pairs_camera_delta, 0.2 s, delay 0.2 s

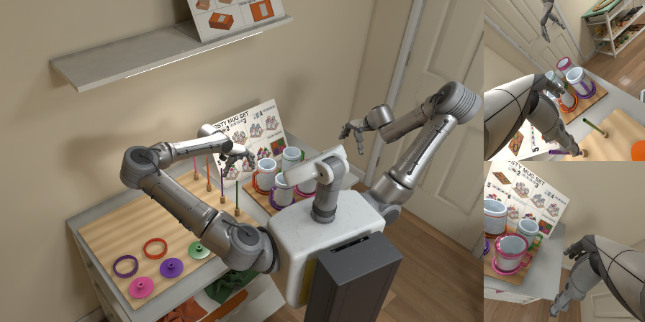R 463 -71 1720, -1 77 64, -42 -59 69, 104, tips 9 -10 133, 25 112 135, 7 113 135, -11 113 131. L -12 39 1633, 0 76 65, -87 33 -38, 104, tips 9 10 133, 25 -113 135, 7 -112 135, -11 -44 71. Base. Camera 1320, 1 -76 -64

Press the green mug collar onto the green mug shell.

R: position x=+0 y=+0 z=+0 rotation rx=+0.0 ry=+0.1 rz=-0.1 | L: position x=-85 y=+47 z=-5 rotation rx=-0.5 ry=-0.1 rz=+0.2 thumb thumb_x=+0 thumb_y=+0 thumb_z=+0 index index_x=+0 index_y=-1 index_z=+0 ring ring_x=+0 ring_y=+0 ring_z=+0 | base forward=+0 left=+0 turn_left=+0.0
